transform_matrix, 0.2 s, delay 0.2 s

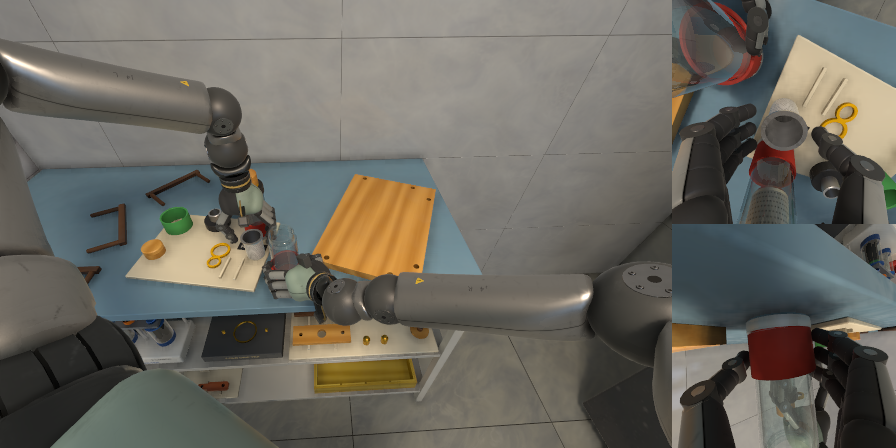R 447 358 845, 32 82 -47, -93 38 3, 69, tips 0 -46 145, 23 38 146, 0 41 146, -23 34 146. L 462 470 881, 0 0 -100, -67 74 0, 64, tips 0 42 145, 23 -40 147, 0 -40 147, -23 -40 147. Base. Camera 127 45 1385, 64 36 -68, 49 -87 0
right matrix: -0.200 -0.925 0.323 0.447 -0.424 0.378 0.823 0.358 -0.883 0.027 -0.468 0.845; gripper: 0.069; thumb: 0.000 -0.046 0.145; index: 0.023 0.038 0.146; middle: 0.000 0.041 0.146; ring: -0.023 0.034 0.146
left matrix: -0.738 -0.675 0.001 0.462 -0.675 0.738 0.000 0.470 0.000 -0.001 -1.000 0.881; gripper: 0.064; thumb: 0.000 0.042 0.145; index: 0.023 -0.040 0.147; middle: 0.000 -0.040 0.147; ring: -0.023 -0.040 0.147
base: 0.000 0.000 0.000

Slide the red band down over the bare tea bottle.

right matrix: -0.191 -0.926 0.327 0.447 -0.427 0.378 0.821 0.357 -0.884 0.017 -0.467 0.844; gripper: 0.079; thumb: 0.000 -0.052 0.145; index: 0.023 0.047 0.146; middle: 0.000 0.047 0.146; ring: -0.023 0.044 0.146
left matrix: -0.737 -0.676 0.001 0.462 -0.676 0.737 -0.001 0.469 0.000 -0.002 -1.000 0.876; gripper: 0.051; thumb: 0.000 0.035 0.145; index: 0.023 -0.032 0.147; middle: 0.000 -0.033 0.147; ring: -0.023 -0.032 0.147
base: 0.000 0.000 -0.001
